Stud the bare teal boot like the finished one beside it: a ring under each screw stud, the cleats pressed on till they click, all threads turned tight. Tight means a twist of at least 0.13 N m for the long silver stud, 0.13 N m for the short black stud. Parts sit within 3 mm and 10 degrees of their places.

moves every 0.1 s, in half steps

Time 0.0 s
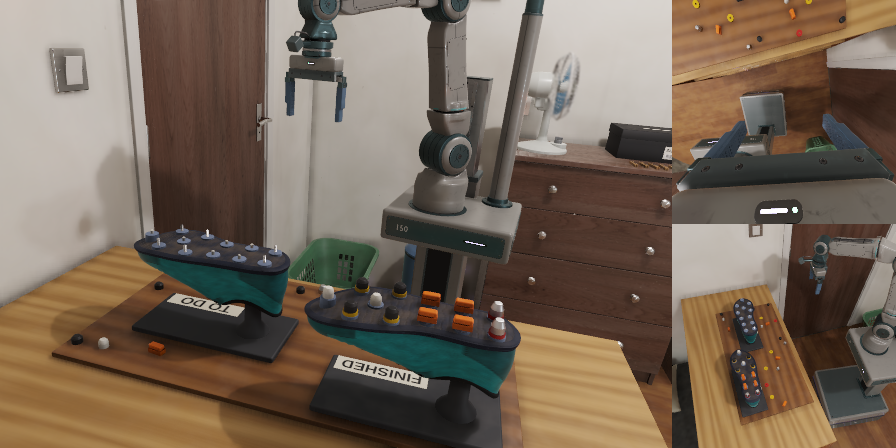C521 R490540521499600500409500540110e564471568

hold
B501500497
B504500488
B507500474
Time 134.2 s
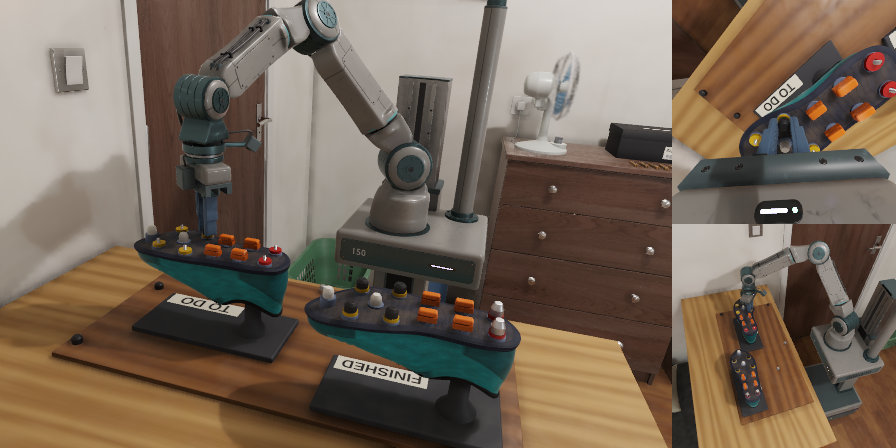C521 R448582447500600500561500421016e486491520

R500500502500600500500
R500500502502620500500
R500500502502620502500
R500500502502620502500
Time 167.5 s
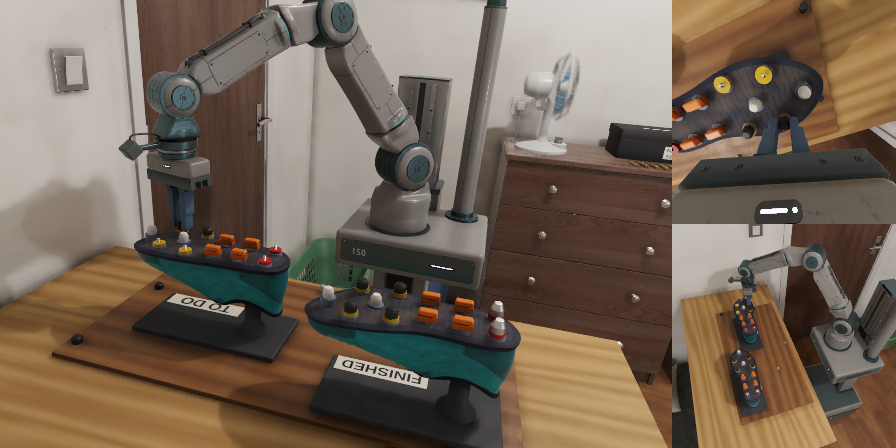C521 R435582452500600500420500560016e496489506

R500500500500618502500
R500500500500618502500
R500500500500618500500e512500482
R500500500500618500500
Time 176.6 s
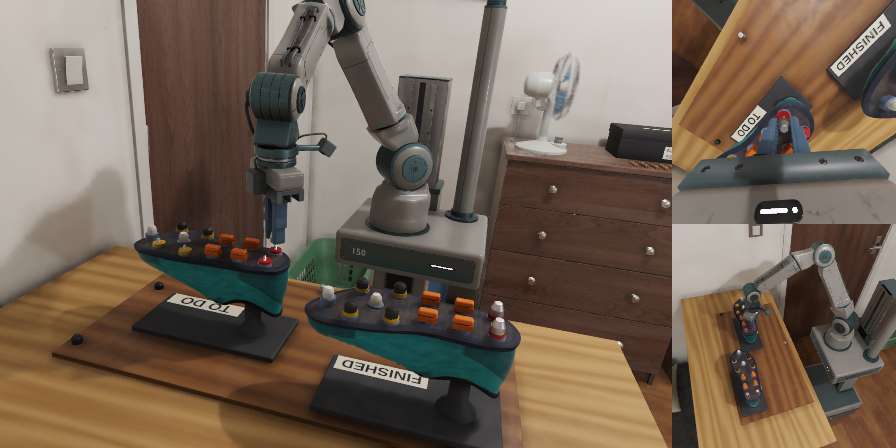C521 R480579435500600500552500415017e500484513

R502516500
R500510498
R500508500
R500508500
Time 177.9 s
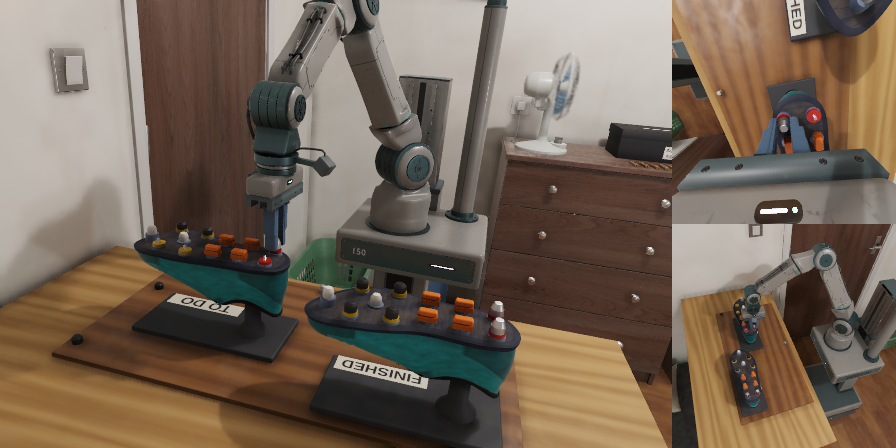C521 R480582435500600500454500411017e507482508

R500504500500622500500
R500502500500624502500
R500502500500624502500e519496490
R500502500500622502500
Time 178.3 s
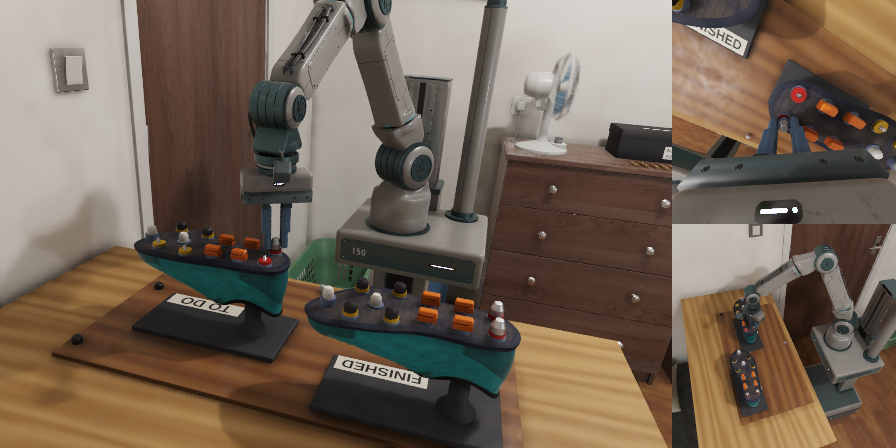C521 R480582435500600500405500470017e512480506

R500502500500620500500
R500502500500620500500
R500502500500622502500
R500502500500622502500
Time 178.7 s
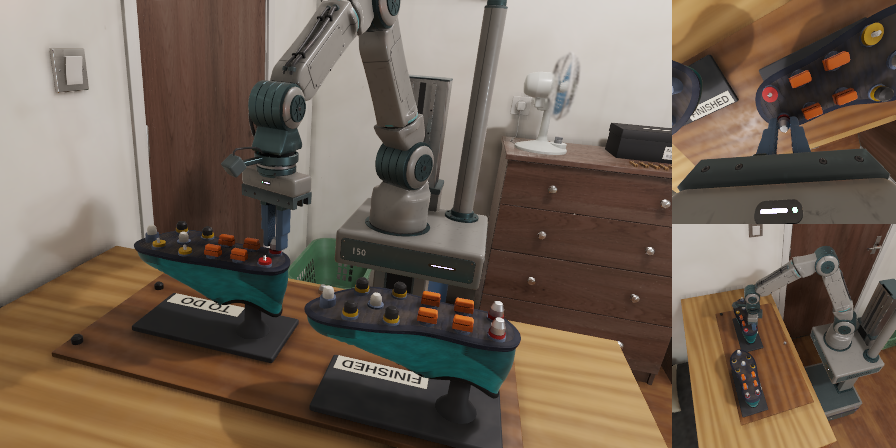C521 R480582435500600500424500565017e516480503

R500502500500620502500
R500502500500620502500
R500502500500620500500
R500502500500620500500
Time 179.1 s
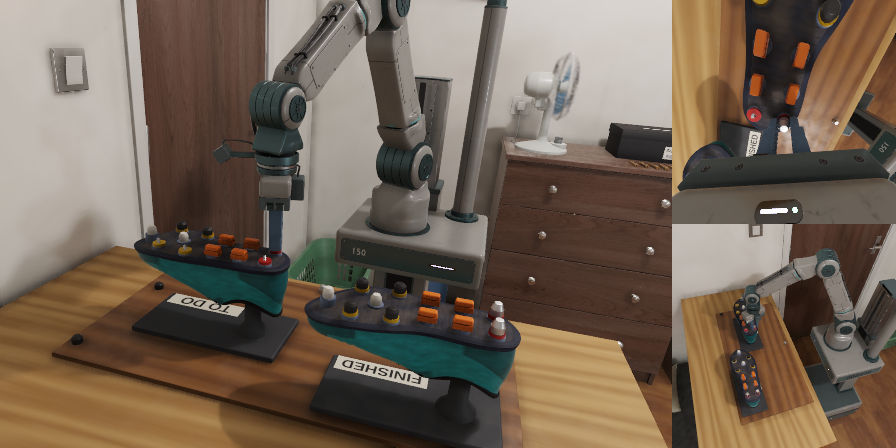C521 R480582435500600500493500600017e520479501

R500502500502622500500
R500502500502622500500
R500500500500620500500e511502493
R500500500500620502500
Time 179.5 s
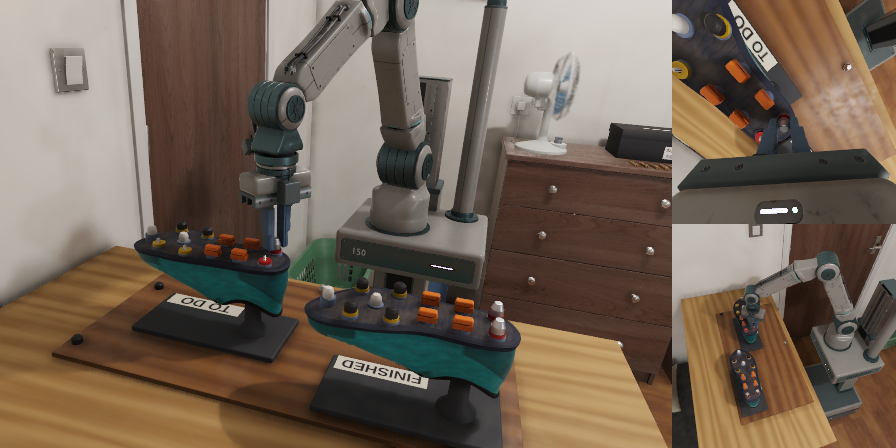C521 R480582435500600500581500559017e524479498

R500500500502620500500
R500500500502616500500
R500500500500588500500
R500500500500548500510
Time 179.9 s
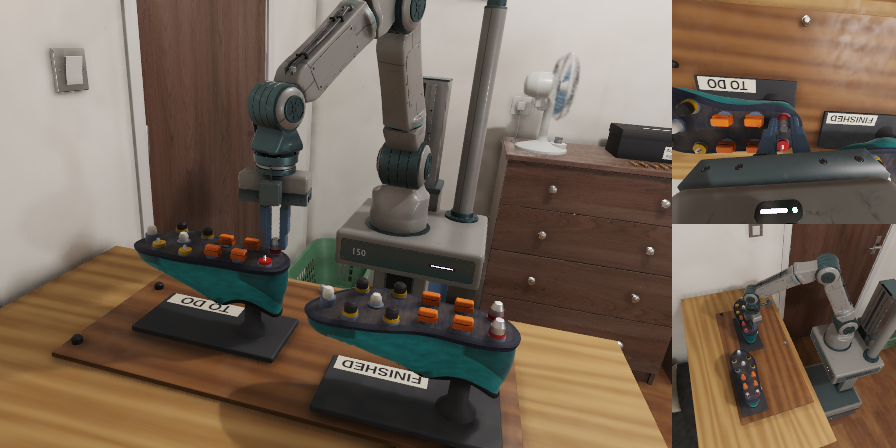C521 R480582435500600500599500483017e527480496

R500500500500478500508
R500500500500416500500
R500498502500388500500
R500498500500382500500
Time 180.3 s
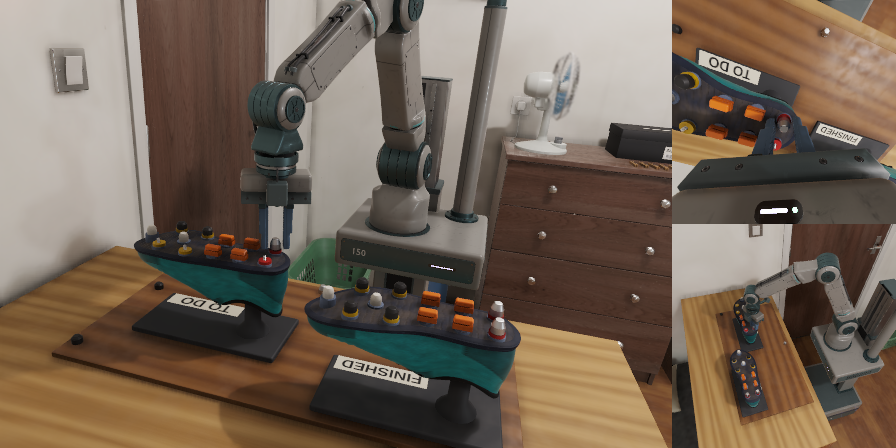C521 R480582435500600500599500517025e525480497

R500500500500382500500
R500500500500382498500
R500500500500384498500e478500515
R500500500500384500500
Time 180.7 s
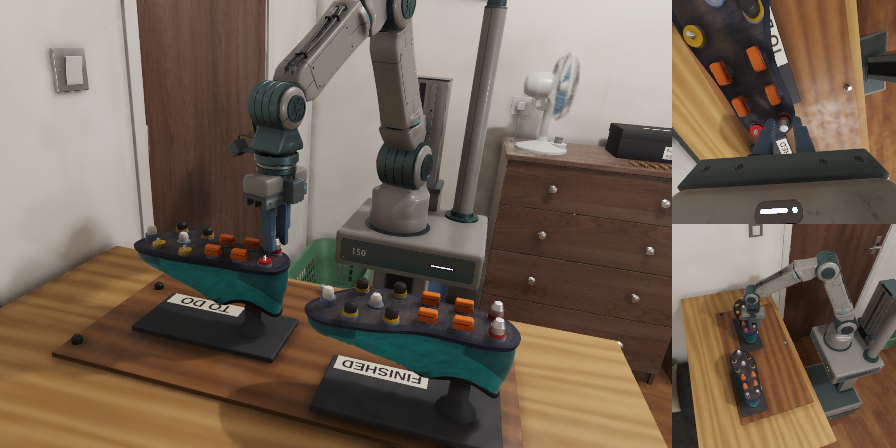C521 R480582435500600500541500591025e521480500

R498500500500382500500
R500500500500382498500
R500500500500384498500
R500500500500384500500
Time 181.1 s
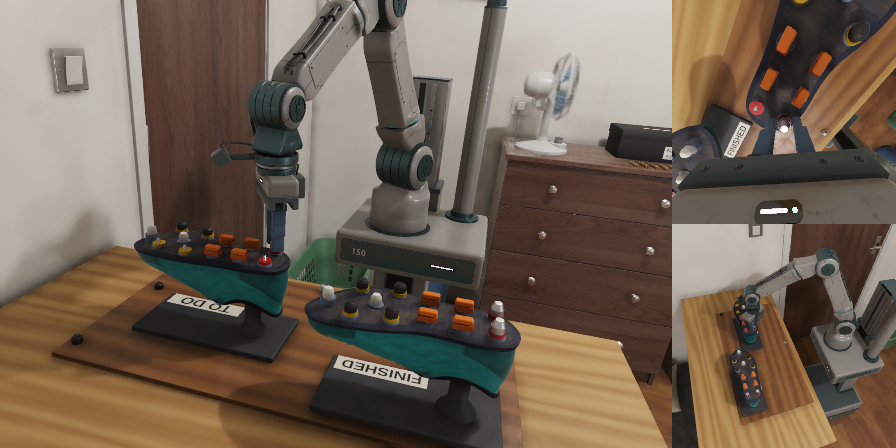C521 R480582435500600500456500590025e518480502

R500500500500382500500
R500500500500382498500
R500500500500384498500e475502513
R500500500500384500500
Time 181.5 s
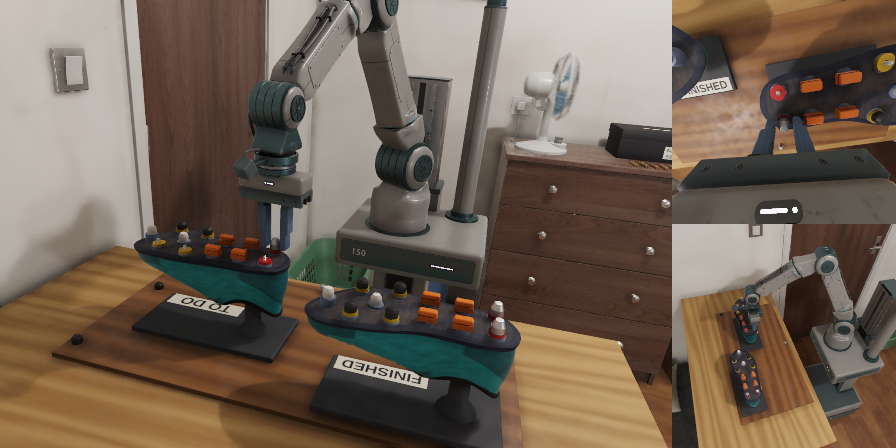C521 R480582435500600500406500534025e514480504

R500500502500382500500
R500502500500382498500
R500500500500384498500
R500500500500392500500
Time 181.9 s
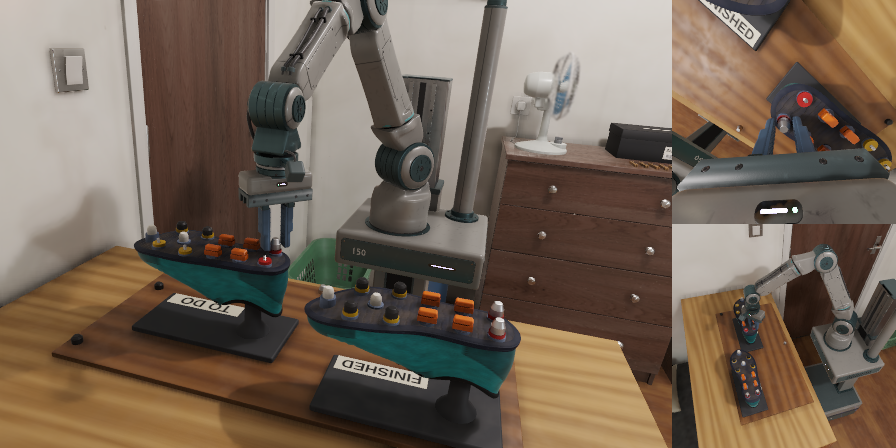C521 R480582435501600500419500441025e509481507

R500500500500432500500
R500500500500474500475
hold
hold
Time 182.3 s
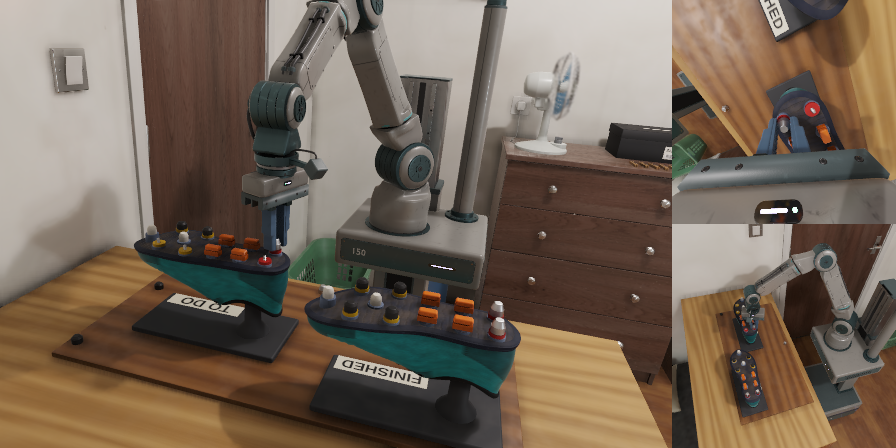C521 R480582435500600500442500419017e508481508

hold
hold
hold
R500500500500550500500
R500500500500598500500
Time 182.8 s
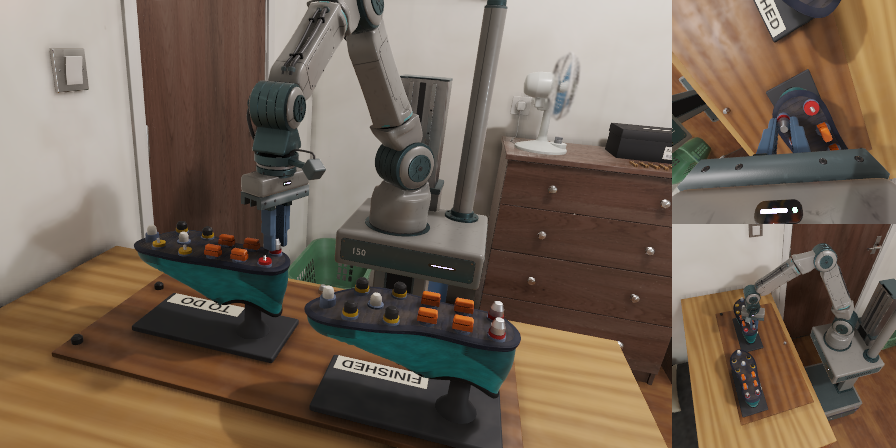C521 R480582435500600500431500428017e509481507

R500500500500616502500
R500500500500616502500e517496492
R500500500500616502500
R500500500500616502500
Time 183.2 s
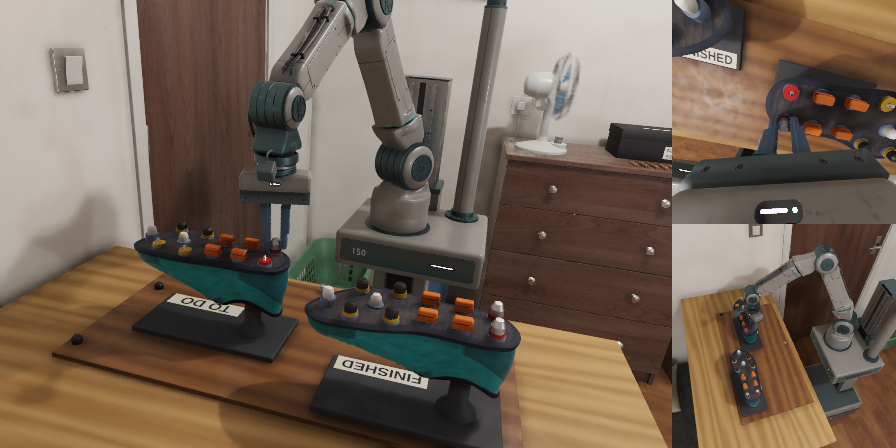C521 R480582435500600500400500506017e513480505

R500500500500618502500
R500500500500618502500
R500500500500618500500
R500500500500616500500
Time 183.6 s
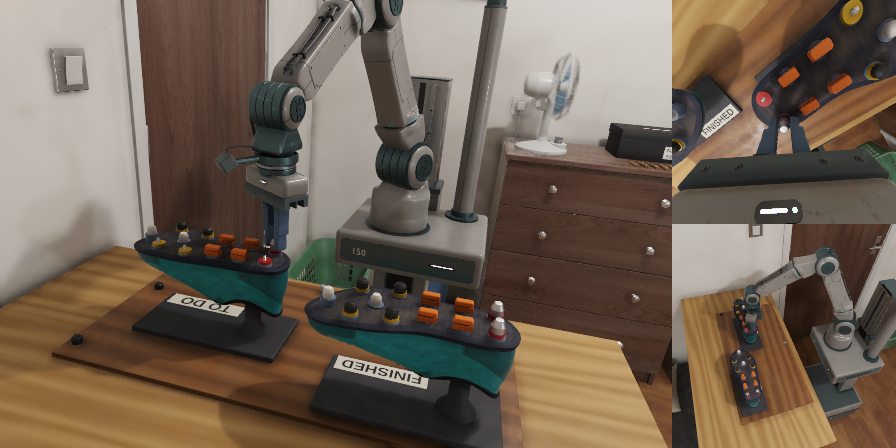C521 R480582435500600500441500581017e517480502

R500500500502616500500
R500500500502618500500
R500500500502618502500
R500500500500616502500
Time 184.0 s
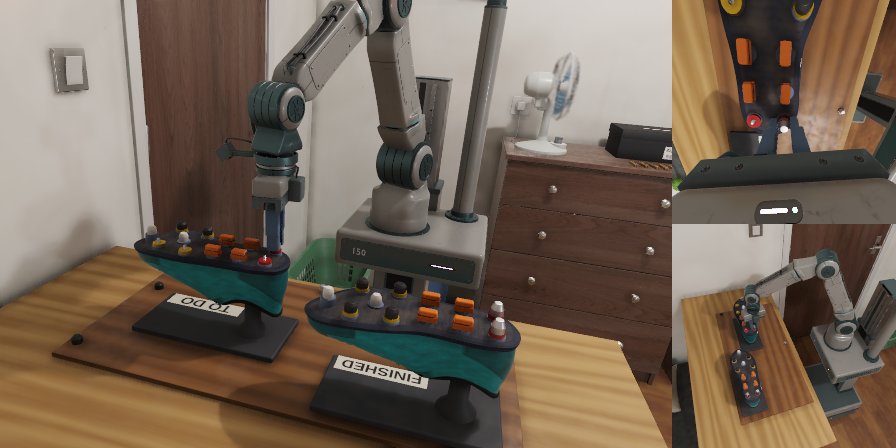C521 R480582435500600500513500599017e521479500

R500500500500616500500
R500500500500618500500
R500500500500618500500e511502493
R500500500500618500500
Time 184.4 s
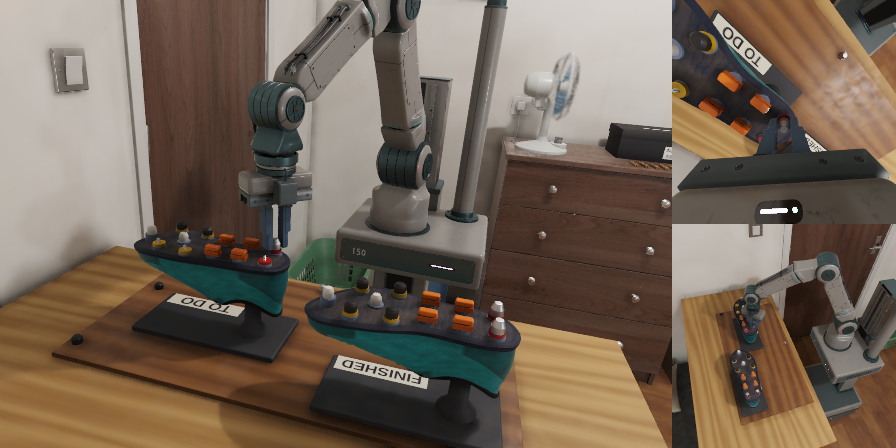C521 R480582435500600500590500544017e524480498

R500500500500618500500
R500500500502608500500
R500500500502568500500
R500500500500516500510
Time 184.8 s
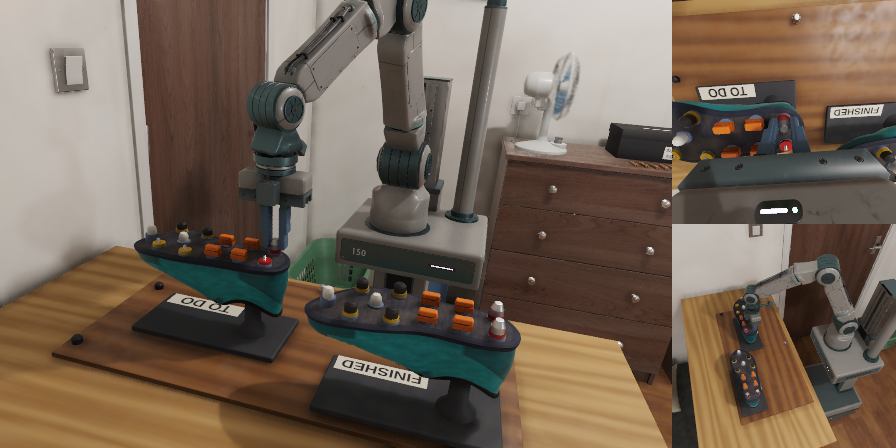C521 R480582435500600500596500473017e527480496

R500500500500454500508
R500500500500406500500
R500500500500384500500
R500500500500380500500
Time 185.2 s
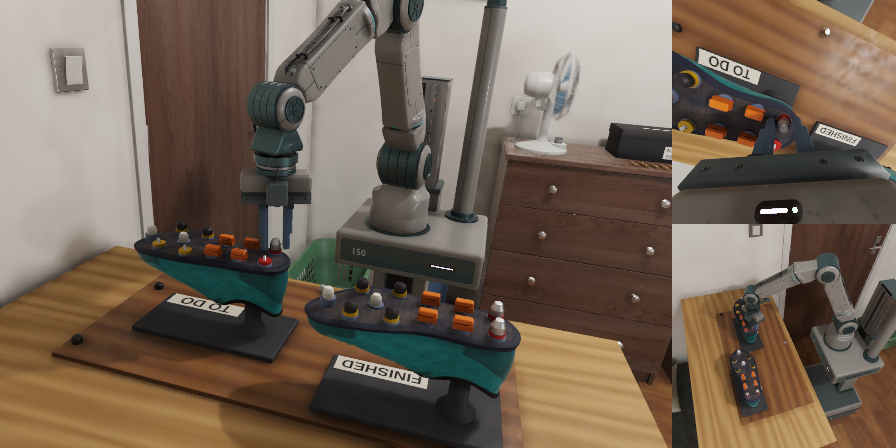C521 R480582435500600500596500529025e525480497

R500500500498378500500
R500500500498378500500
R500500500500380500500e478500515
R500500500502380500500
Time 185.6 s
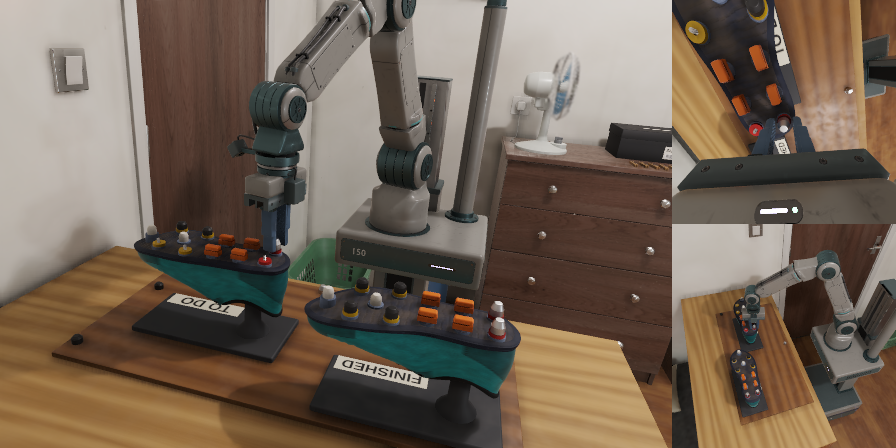C521 R480582435499600500537500593025e521480500

R498500500500380498500
R500500500500380498500
R500500500500380500500
R500500500500380500500
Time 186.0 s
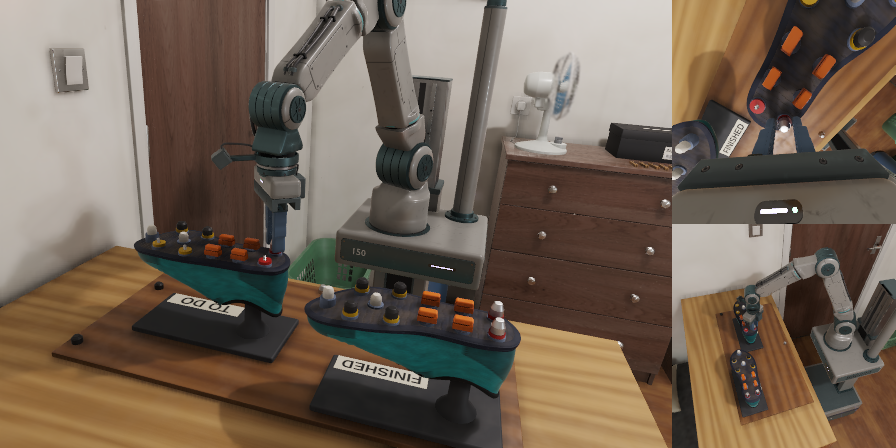C521 R480582435500600500450500587025e518480502

R500500500500380498500
R500500500500378498500
R500500500500378500500e475502513
R500500500500380500500
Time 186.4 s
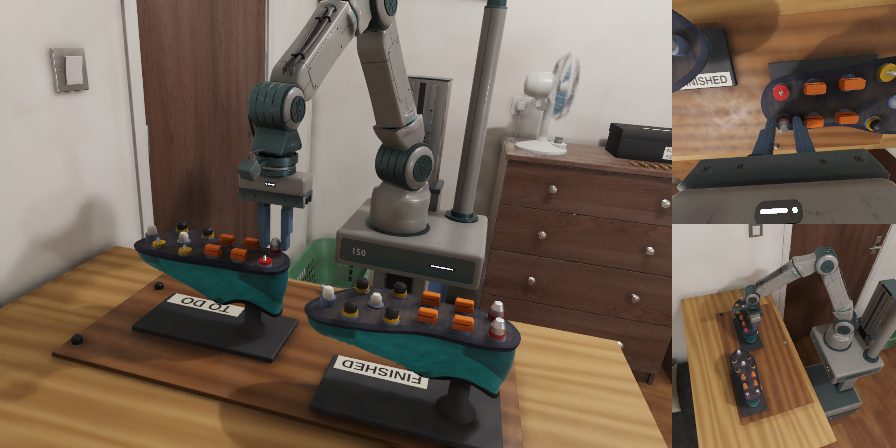C521 R480582435500600500403500525025e513480505

R500500502500380500500
R500500500500380500500
R502500500500380498500
R500500500500380498500
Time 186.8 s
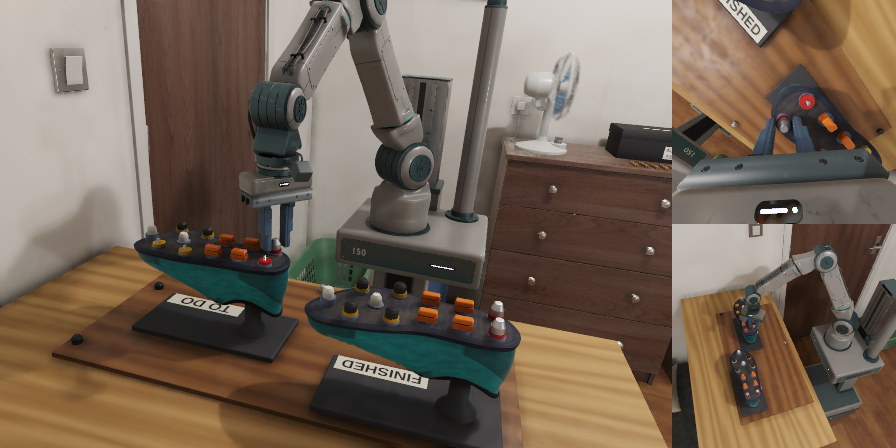C521 R480582435500600500427500432025e509481507

R500500500500380500500
R500500500500380500500e468512516
R500500500500380500500
R498500500500384498500
